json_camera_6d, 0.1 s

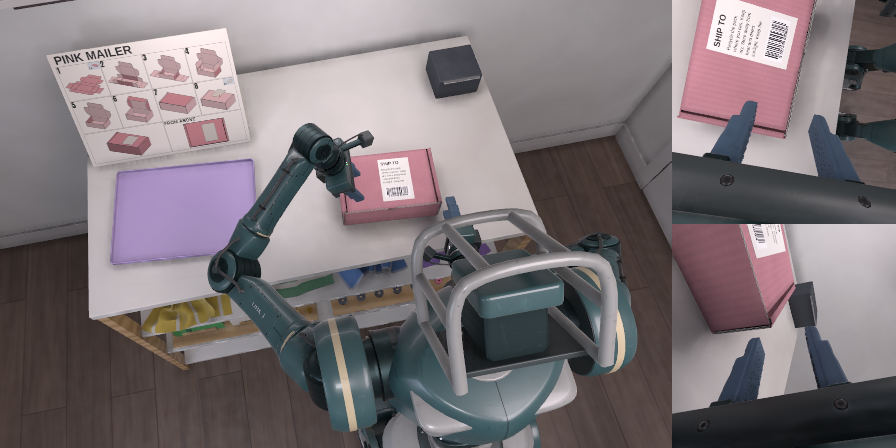R 267 -36 1263, -10 -79 60, -4 -60 -80, 40. L 45 -87 1199, 43 32 84, 12 91 -41, 51. Base. Camera 2032, -2 -41 -91
{"right": {"position": [0.267, -0.036, 1.263], "rotation": [-0.994, 0.102, -0.031, -0.037, -0.602, -0.798], "gripper": 0.040}, "left": {"position": [0.045, -0.087, 1.199], "rotation": [0.895, -0.279, -0.350, 0.124, 0.906, -0.406], "gripper": 0.051}, "base": [0.000, 0.000, 0.000]}

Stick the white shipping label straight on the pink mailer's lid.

{"right": {"position": [0.305, -0.068, 1.265], "rotation": [-0.994, 0.102, -0.033, -0.029, -0.555, -0.831], "gripper": 0.040}, "left": {"position": [0.007, -0.083, 1.186], "rotation": [0.895, -0.279, -0.348, 0.123, 0.904, -0.408], "gripper": 0.059}, "base": [0.000, 0.000, 0.000]}
